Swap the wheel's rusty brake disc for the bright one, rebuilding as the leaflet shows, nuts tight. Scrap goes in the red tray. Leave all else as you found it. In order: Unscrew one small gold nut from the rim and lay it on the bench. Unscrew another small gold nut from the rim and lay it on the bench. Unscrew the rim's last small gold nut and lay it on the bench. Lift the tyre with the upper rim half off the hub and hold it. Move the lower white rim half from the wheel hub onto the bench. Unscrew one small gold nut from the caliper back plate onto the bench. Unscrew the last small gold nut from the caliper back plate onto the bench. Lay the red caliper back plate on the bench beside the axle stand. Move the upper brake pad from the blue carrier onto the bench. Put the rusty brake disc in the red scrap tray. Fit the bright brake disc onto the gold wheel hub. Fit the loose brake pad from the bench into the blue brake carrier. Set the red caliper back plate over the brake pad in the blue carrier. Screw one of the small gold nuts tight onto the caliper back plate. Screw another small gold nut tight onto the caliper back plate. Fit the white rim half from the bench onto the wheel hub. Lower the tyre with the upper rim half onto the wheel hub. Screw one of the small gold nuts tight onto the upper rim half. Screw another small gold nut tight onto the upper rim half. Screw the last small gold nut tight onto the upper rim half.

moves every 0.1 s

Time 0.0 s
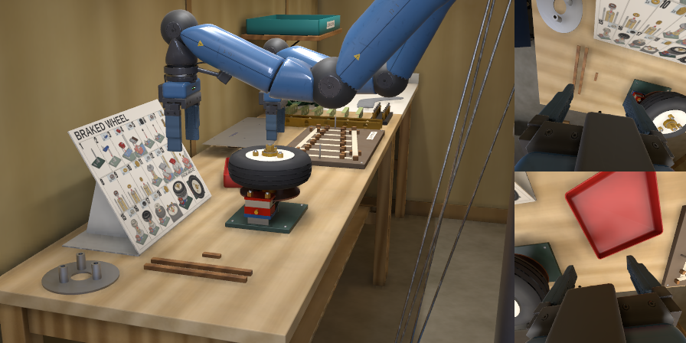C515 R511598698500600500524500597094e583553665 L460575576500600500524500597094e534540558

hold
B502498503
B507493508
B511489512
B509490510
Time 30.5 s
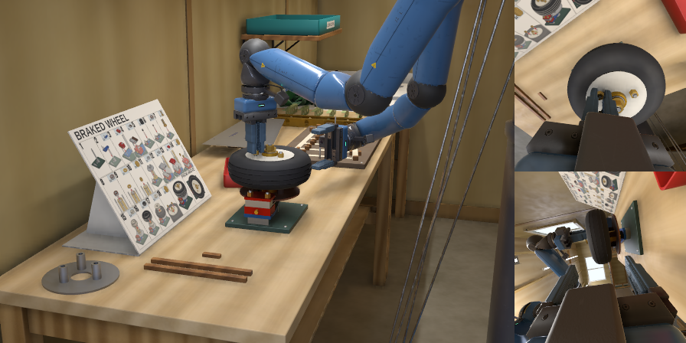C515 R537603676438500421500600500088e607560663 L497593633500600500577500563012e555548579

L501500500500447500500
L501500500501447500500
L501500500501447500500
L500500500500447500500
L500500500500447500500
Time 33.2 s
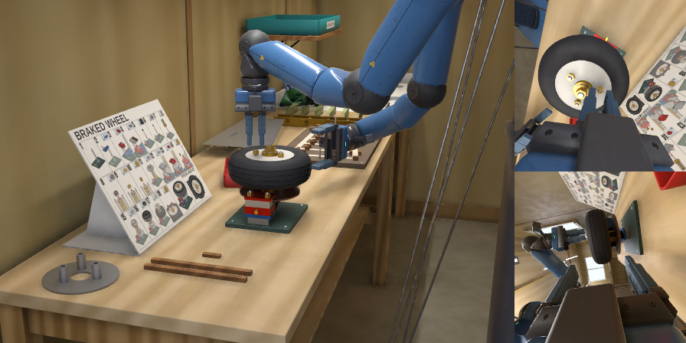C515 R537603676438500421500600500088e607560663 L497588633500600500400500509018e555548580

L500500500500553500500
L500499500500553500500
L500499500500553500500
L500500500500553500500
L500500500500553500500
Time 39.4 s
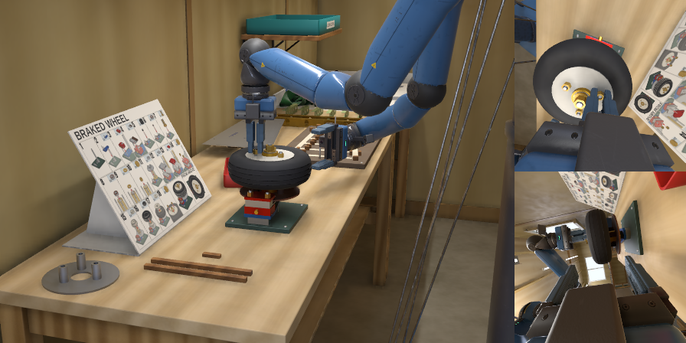C515 R537603676438500421500600500088e607560663 L497593633500600500401500515012e555548579

L500496500
hold
hold
L500490498500503500500
L501482495500507500500
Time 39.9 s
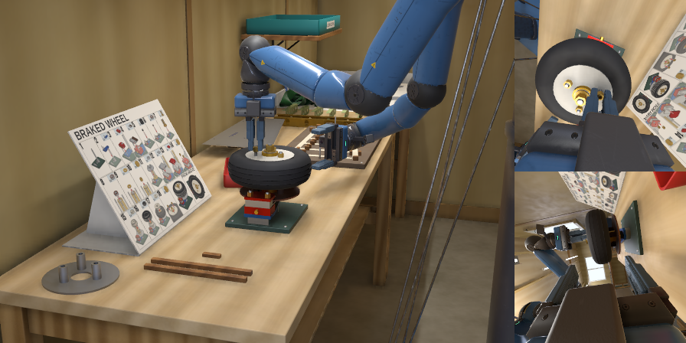C515 R537603676438500421500600500088e607560663 L497590632500600500401500515012e555548579

L501483484501515501500
L501489472501524502500
L502496460501530503500
L502503453501534503500
L503512450499538501500
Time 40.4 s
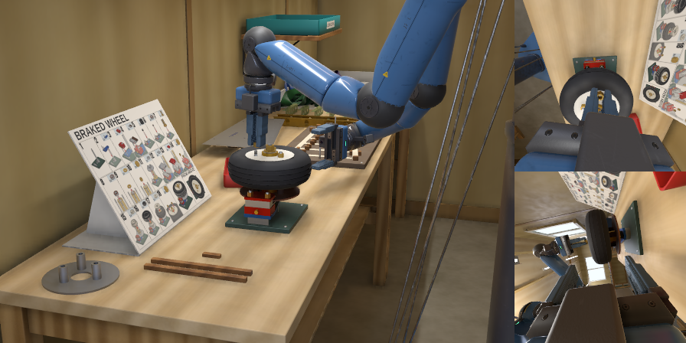C515 R537603676438500421500600500088e607560663 L498586616496600503418495557012e561554569

L503519450497541499500
L503527455496542498500
L503535461497542498500
L502543469498540499500
L501547476499536500500
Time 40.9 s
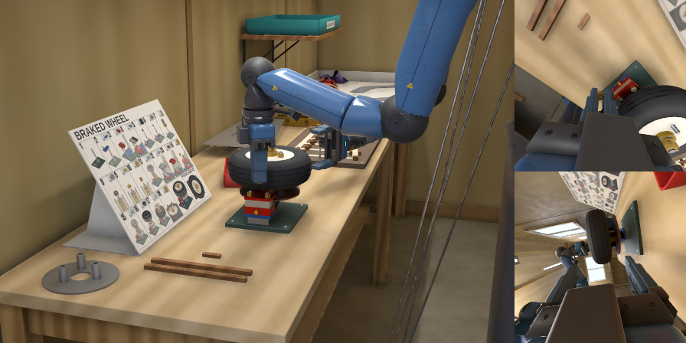C515 R537603676438500421500600500088e607560663 L499603593500600500481500598012e570558558

L501547483500532501500
L501546488500528501500
L501541493500523500500
L501535496500518500500
L500527499500514501500
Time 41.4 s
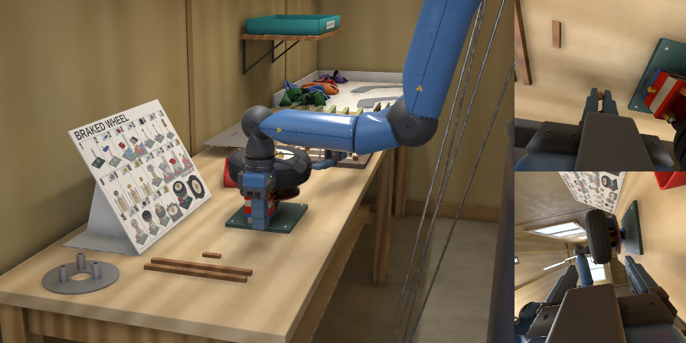C515 R537603675438500421500600500088e607560663 L500626587500600500530500595012e572559555

L500520500500510501500
L500514500500505500500
L500510500
L500505500
hold
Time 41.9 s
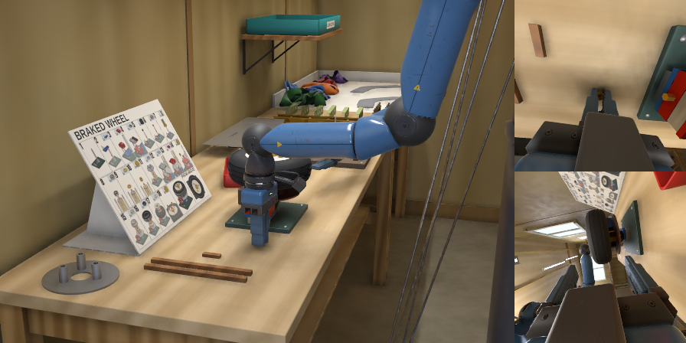C515 R537603675438500421500600500088e607560663 L499634587500600500539500592012e571559556

hold
L500500500500500500511
hold
hold
hold
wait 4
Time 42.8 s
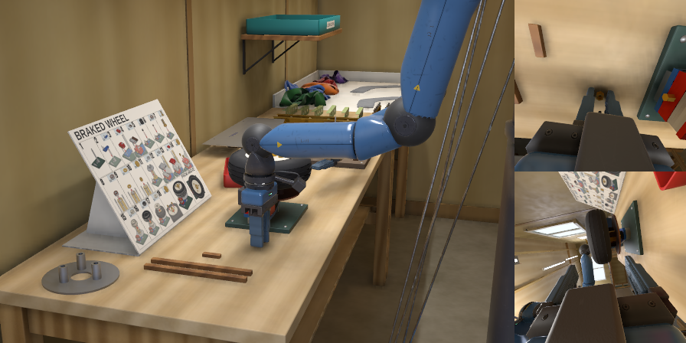C515 R537603676438500421500600500088e607560663 L499634587500600500539500592023e571559556

L500490500500504500500
L500479500500509500500
L501470501500517500500
L501464502500526500500
L501457505500535500500
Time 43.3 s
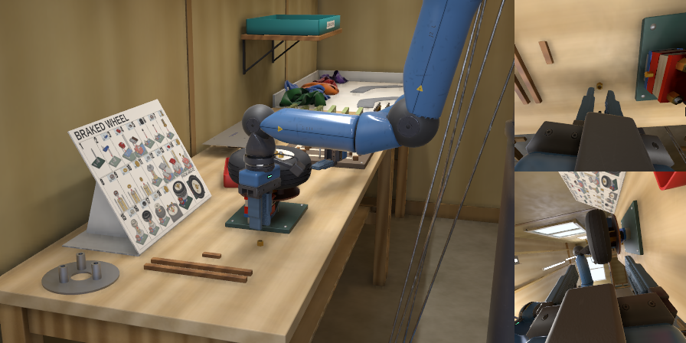C515 R537603676438500421500600500088e607560663 L499622587500600500561500579023e573559555

L502452509500541500500
L502452513500545500500
L502455517499547500495
L503461522499548500500
L503466526500548501500
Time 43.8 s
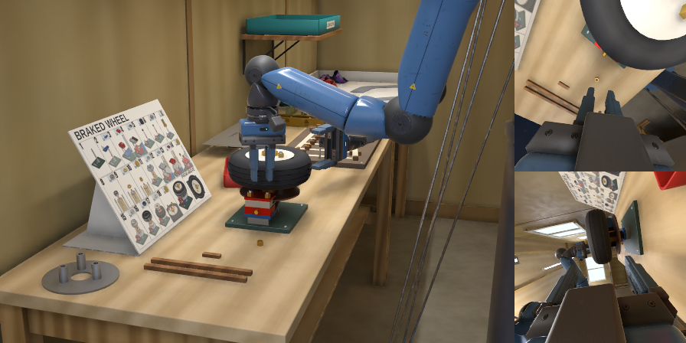C515 R537603675438500421500600500088e607560663 L501597595499600500600501507023e570558559

L504472530501548503500
L504478535502548505500
L505485539501548505500
L506490542500548503500
L507495545498547500500
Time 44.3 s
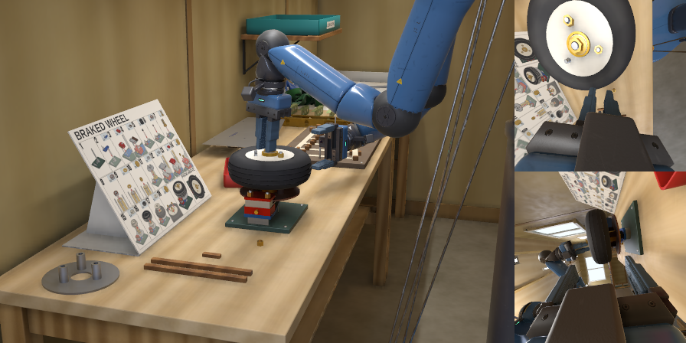C515 R537603675438500421500600500088e607560663 L504586615494600504566507425018e566556566

L507498547496547499500
L507500544496544498500
L507500539497539497500
L506499533498532498500
L505499526499526499500
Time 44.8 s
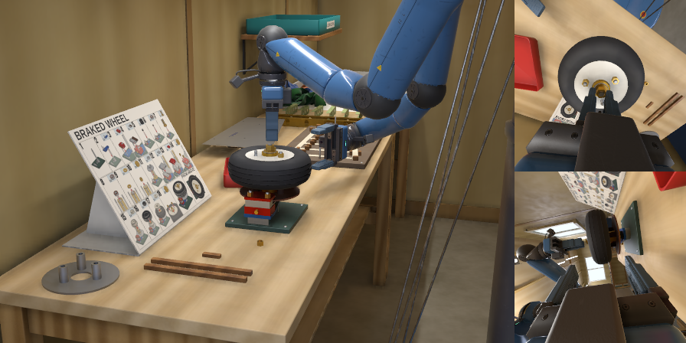C515 R537603676438500421500600500088e607560663 L507586637500600500495500400018e559550581

L504499518500520500500
L502500512501513500500
L501500507501506500500
hold
hold
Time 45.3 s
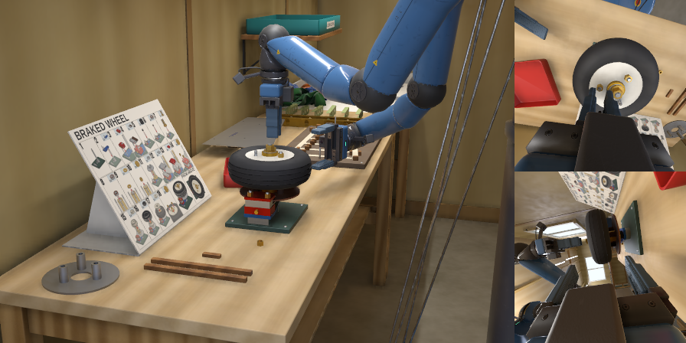C515 R537603676438500421500600500088e607560663 L509586644500600500473500404018e559548584

L500500499500500500500
hold
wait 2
L499506500500499500500
L499512501500497500500
L499513500
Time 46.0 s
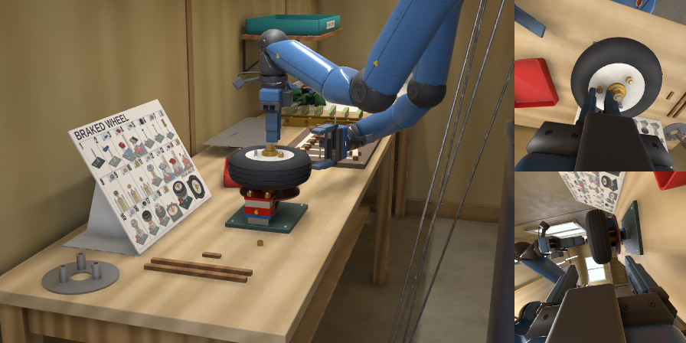C515 R537603676438500421500600500088e607560663 L508589644500600500476500403018e559548584

L500511500
L500510500
L500507500
L500504500
hold
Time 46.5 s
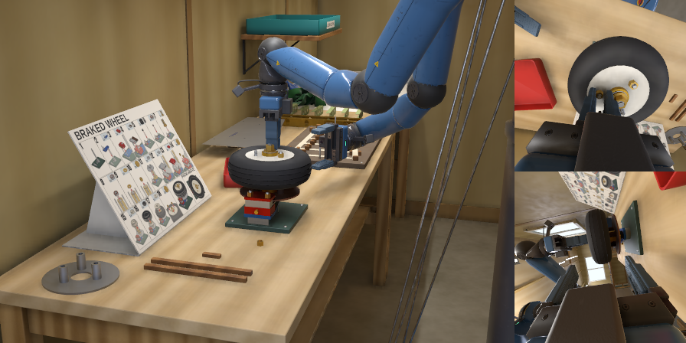C515 R537603676438500421500600500088e607560663 L508594644500600500476500403018e559548583

hold
L500499500500500500482
hold
hold
L500500500
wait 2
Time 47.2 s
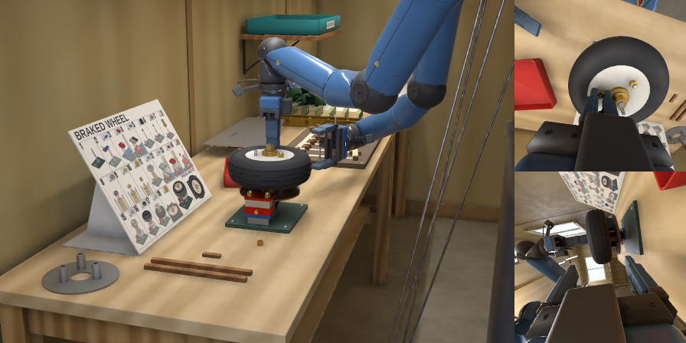C515 R537603676438500421500600500088e607560663 L508593644500600500476500403012e559548584

L500500499500496500500
L500500499500478500500
L500500499500458500500
L501500500500448500500
L503500500500446499500
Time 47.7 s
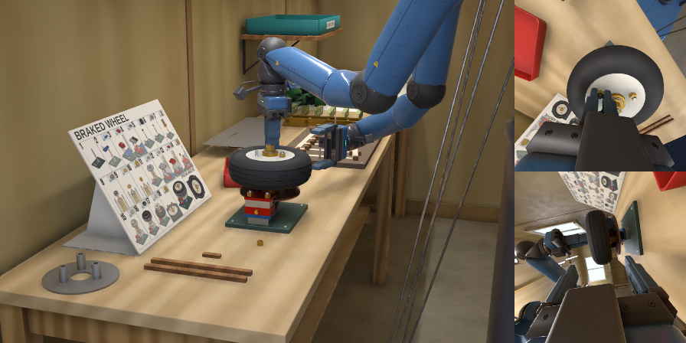C515 R537603676438500421500600500088e607560663 L507593644499600500537500407012e559548584

L503500500500446499500
L502500499500446499500
L501500499500446500500
L501500499500446500500
L502500500500447499500
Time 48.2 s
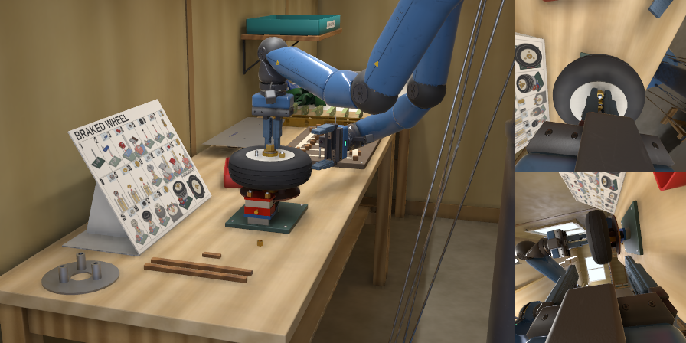C515 R537603676438500421500600500088e607560663 L508593644499600500598501483012e559548583

L502500500500447499500
L501500499500447499500
L501500499500447500500
L501500499500447500500
L501500500500447500500
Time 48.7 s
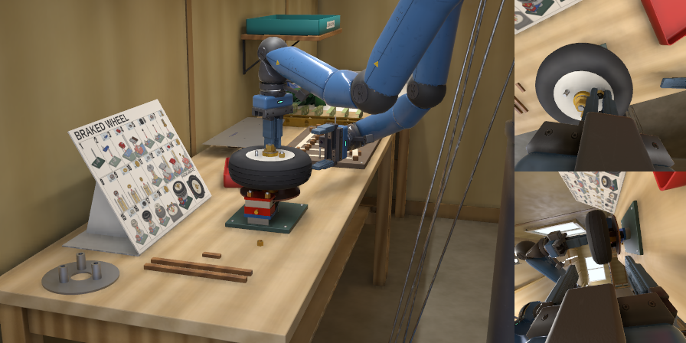C515 R537603676438500421500600500088e607560663 L508593644499600500567500574012e559548583

L501500500500446499500
L501500499500447499500
L501500499500447500500
L502501500500447500500
L502501500500447500500
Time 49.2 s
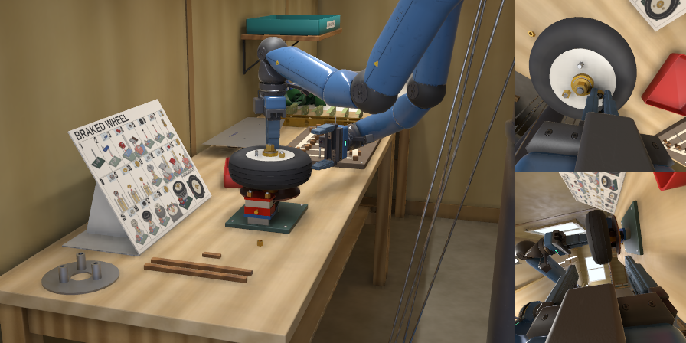C515 R537603676438500421500600500088e607560663 L508593644500600500474500596012e559548584

L501500499500447500500
L501501499500446499500
L501501500500446500500
L501501500500447500500
L501501500500447500500
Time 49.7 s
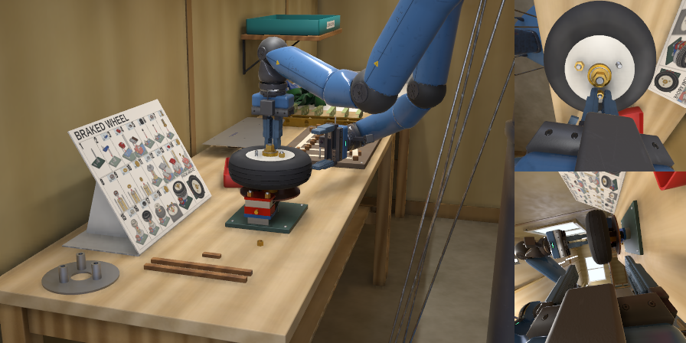C515 R537603676438500421500600500088e607560663 L508593644500600500404500529012e559548584

L501501500500447500500
L501501500500451500500
L501501500500469500500
hold
hold
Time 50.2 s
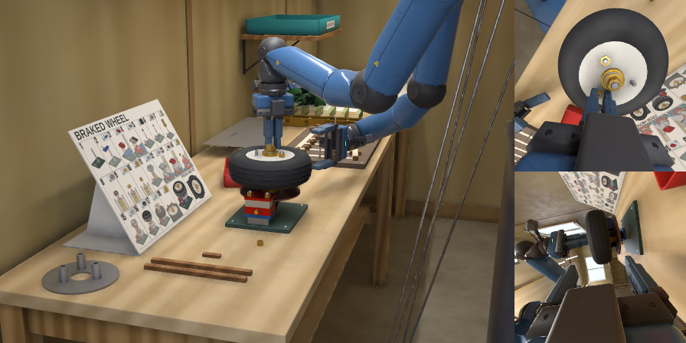C515 R537603675438500421500600500088e607560663 L508593644500600500404499472012e559548584

hold
L501501500500500500510
L501501500500500500507
hold
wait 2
L500500500
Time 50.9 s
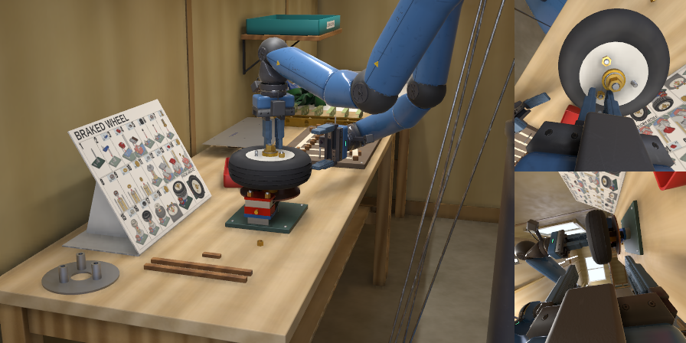C515 R537603676438500421500600500088e607560663 L508594644500600500404500471019e559548584

L500494500
L500485499
L500484500500512500500
L500491500500533500500
L500498500500548499500
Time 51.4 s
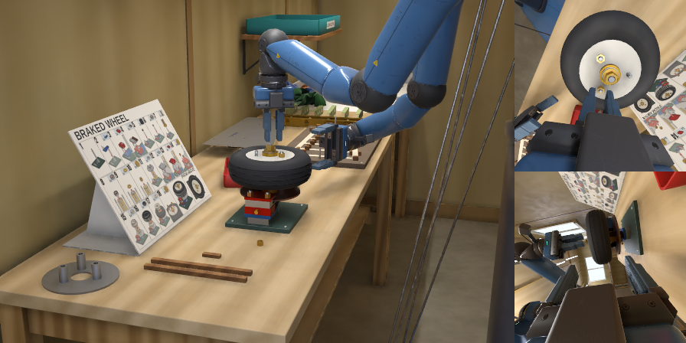C515 R537603676438500421500600500088e607560663 L508588644499600500400499494019e559548584

L500500500500553499500
L500500500500553500500
L500500500500553500500
L500500500500553500500
L500500500500553500500
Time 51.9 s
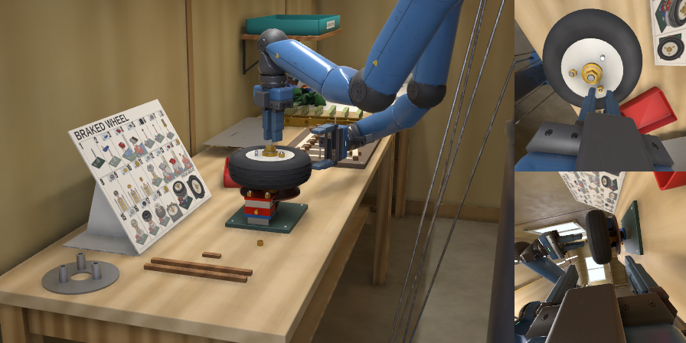C515 R537603676438500421500600500088e607560663 L508588644500600500441500581019e558548584

L500500499500554500500
L500500499500554500500
L500499500500553500500
L500499500500553500500
L501500500500553500500
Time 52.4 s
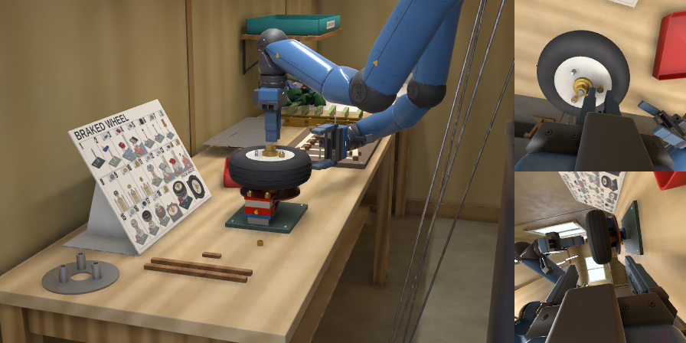C515 R537603676438500421500600500088e607560663 L508588644500600500538500593019e559548584

L501500500500553500500
L500500500500553500500
L500499500500553500500
L500499500500553500500
L500500500500553500500
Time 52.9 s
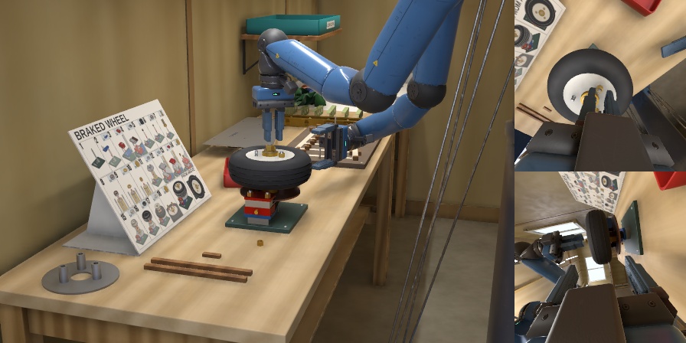C515 R537603676438500421500600500088e607560663 L508588644500600500598500518019e559548584

L500500500500553500500
L500500500500553500500
L500500500500553500500
L500500500500553501500
L500500500500553501500
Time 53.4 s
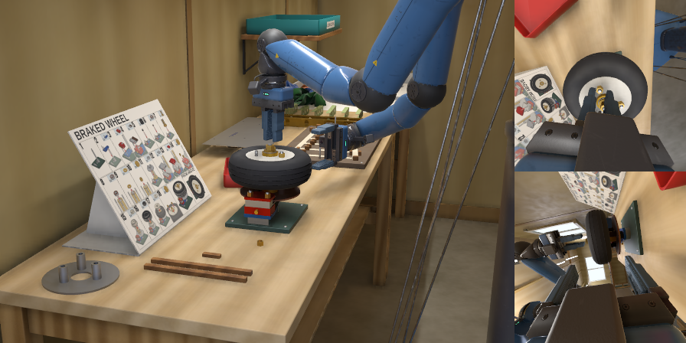C515 R537603676438500421500600500088e607560663 L508588644500600500568500427019e558548584

L501500500500554500500
L501499500500554500500
L500499500500553500500
L500504499500541500500
L500513499500520500500
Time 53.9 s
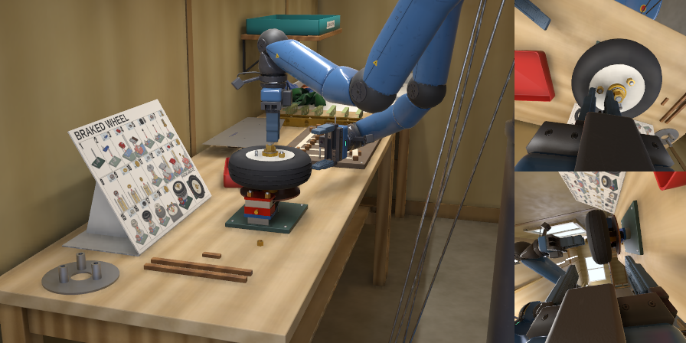C515 R537603676438500421500600500088e607560663 L508589644500600500480500402019e559548584

L500515500
L500508500
L500503500
hold
hold
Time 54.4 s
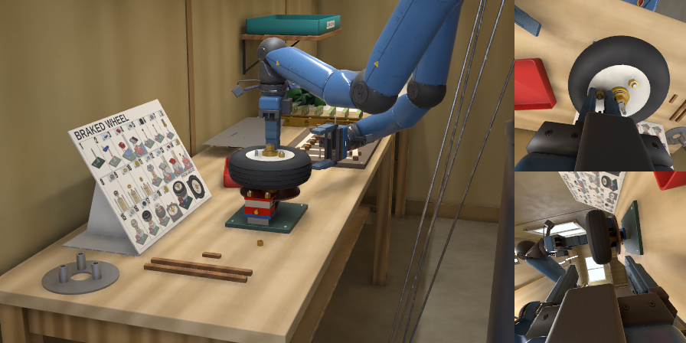C515 R537603676438500421500600500088e607560663 L508593644500600500476500403019e559548583

L500499500500500500481
hold
hold
L500500500
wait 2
L500500500500496500500
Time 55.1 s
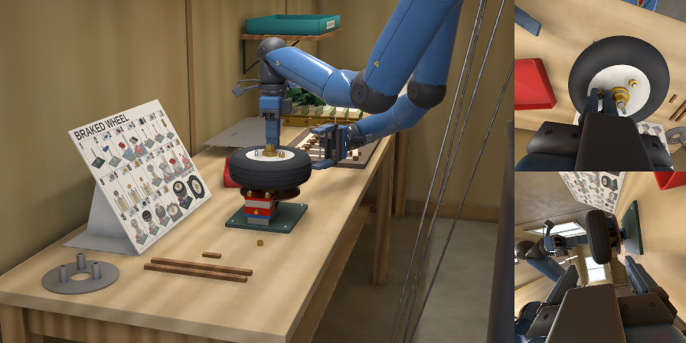C515 R537603676438500421500600500088e607560663 L508593644500600500476500403012e559548584

L500500500500477500500
L500500500500458500500
L500500500500449500500
L500500500500447500500
L500500499500447500500
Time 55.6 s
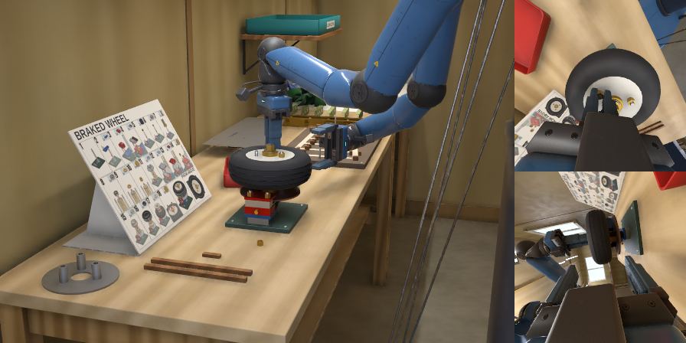C515 R537603676438500421500600500088e607560663 L508593644500600500548500412012e559548584

L500500499500447500500
L500500499500447500500
L501500499499447500500
L501500499499447500500
L501500499500447500500
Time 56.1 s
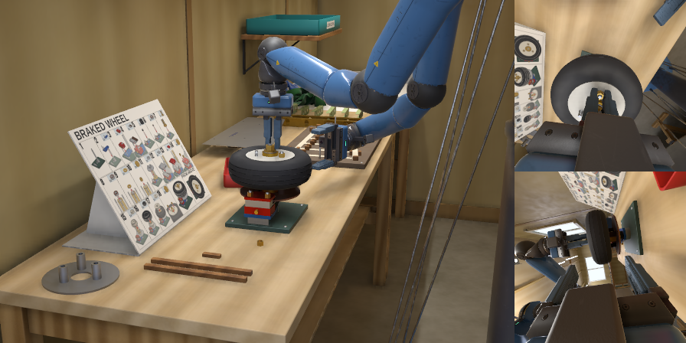C515 R537603676438500421500600500088e607560663 L508593644500600500600500493012e559548584

L501500499500447500500
L501500499500447499500
L501500499500446499500
L501500499500446500500
L501501499500447500500
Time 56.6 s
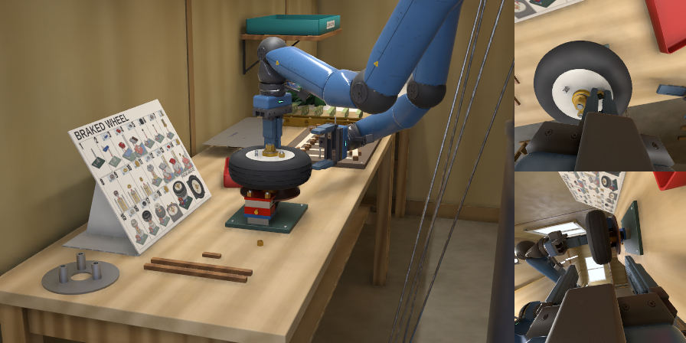C515 R537603676438500421500600500088e607560663 L508593644499600500559500581012e559548583

L502501499500447499500
L502501499500447499500
L502501499500447500500
L502501500500447500500
L501501500500447499500
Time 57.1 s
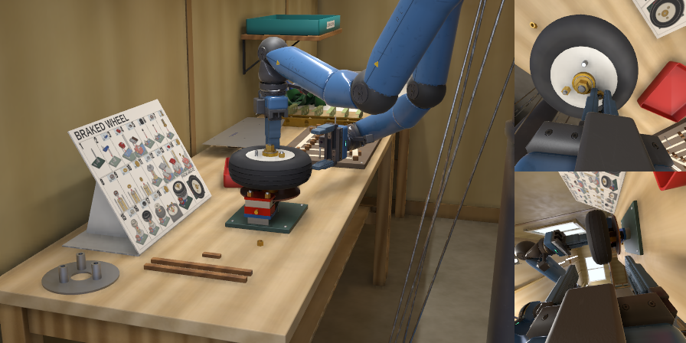C515 R537603676438500421500600500088e607560663 L508593644499600500463500593012e559548583

L501501500500447499500
L501501500500447500500
L501501500500447500500
L501501500500447500500
L501501500500447500500
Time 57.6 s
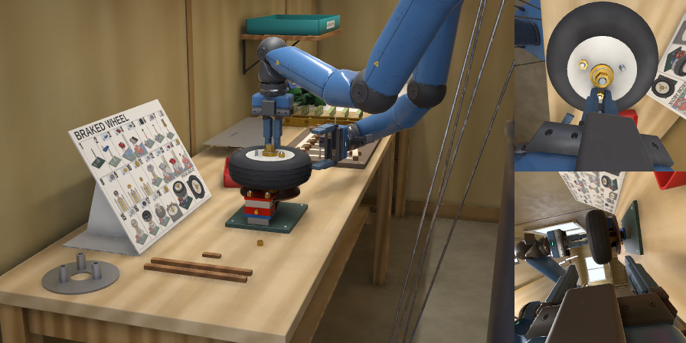C515 R537603675438500421500600500088e607560663 L508593643500600500402500519012e559548584

L501501500500451500500
L501501500500469500500
L501501500500489500500
hold
hold
L500501500500500500510
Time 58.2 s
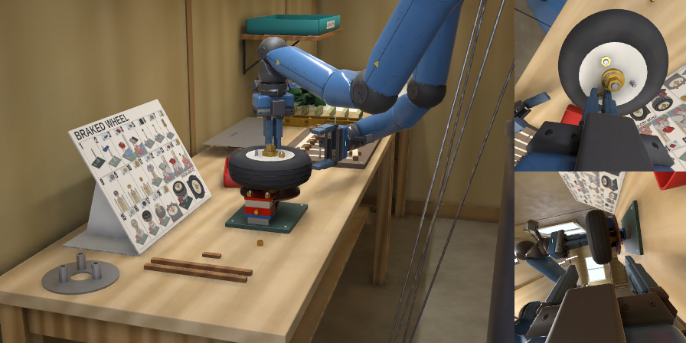C515 R537603676438500421500600500088e607560663 L508593643500600500404500471012e559548584

L500501500500500500507
hold
L500501501500501500500
L500494501
L501485500
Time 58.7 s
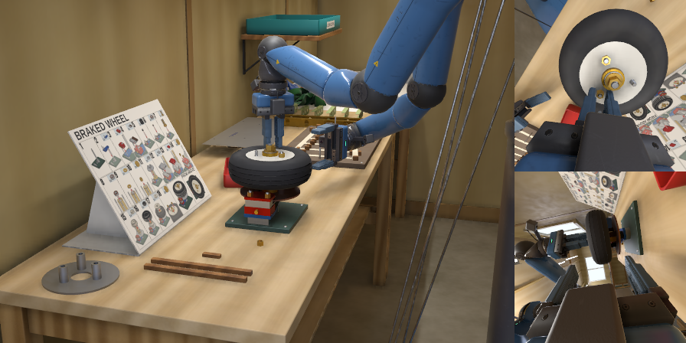C515 R537603676438500421500600500088e607560663 L508592644500600500404500472019e559548584

L501484500500512500500
L500491500500534500500
L500498500500548500500
L500500500500552500500
L500500500500553500500
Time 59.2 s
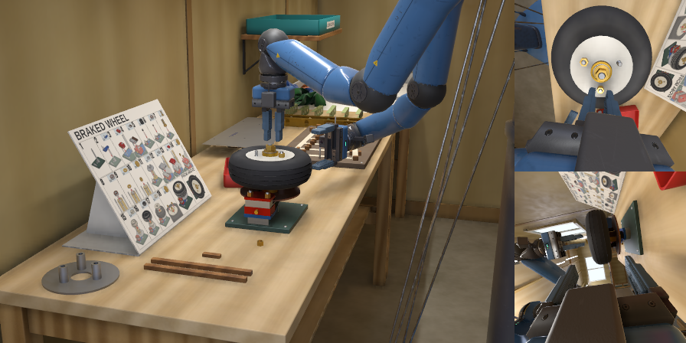C515 R537603676438500421500600500088e607560663 L508588644500600500410500543019e559548584

L500500499500553500500
L500500499500553500500
L500500500500553500500
L500500500500553500500
L500500500499554500500
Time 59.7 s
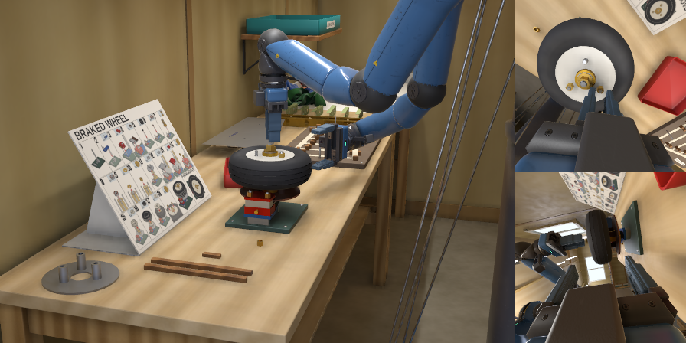C515 R537603676438500421500600500088e607560663 L508589644500600500488500599019e559548584

L500499500499554500500
L500499500500553500500
L500500500500553500500
L501500500500553500500
L501500500500553500500
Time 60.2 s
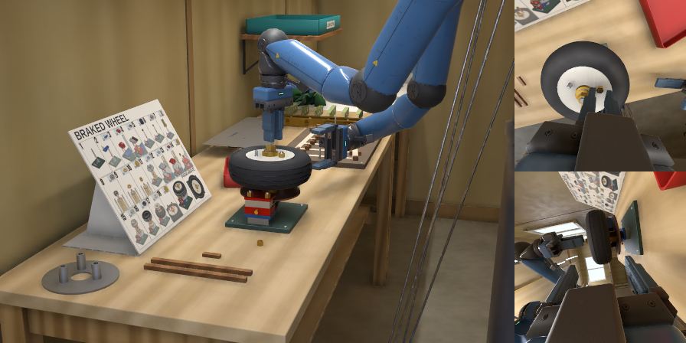C515 R537603676438500421500600500088e607560663 L508588644500600500578500563019e559548584

L500500500500553500500
L500500500500553500500
L500499500500553500500
L500500500500553500500
L500500500500553500500
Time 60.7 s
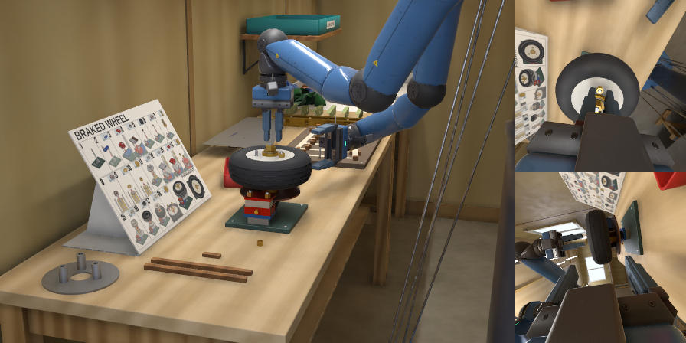C515 R537603676438500421500600500088e607560663 L508589644500600500595500468019e558548584

L500500499500553500500
L500499499500553500500
L500500500500553500500
L500500500500553501500
L501500500500554501500
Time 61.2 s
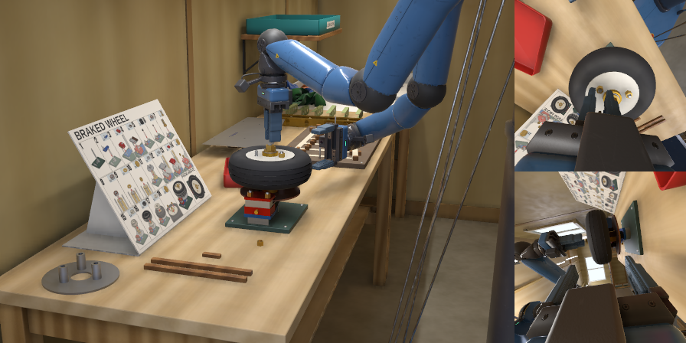C515 R537603676438500421500600500088e607560663 L508589644500600500524500403019e558548584

L501499500500554500500
L500504500500541500500
L500512500500519500500
L500515500
L500509500
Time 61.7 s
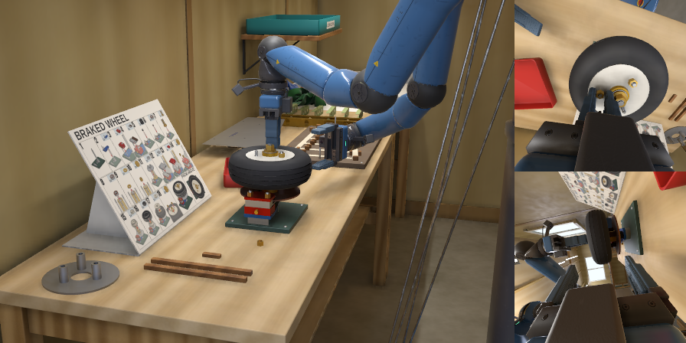C515 R537603676438500421500600500088e607560663 L508593644500600500477500403019e559548584

L500503500500500500500
hold
hold
L500499500500500500481
hold
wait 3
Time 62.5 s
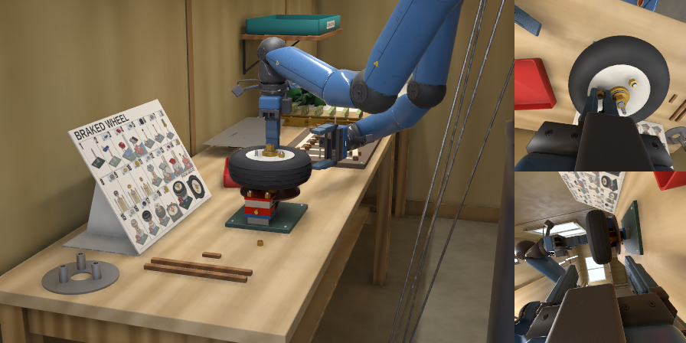C515 R537603676438500421500600500088e607560663 L508593644500600500476500403012e559548584

hold
L500500500500496500500
L500500500500478500500
L500500500500458500500
L500500500500449500500
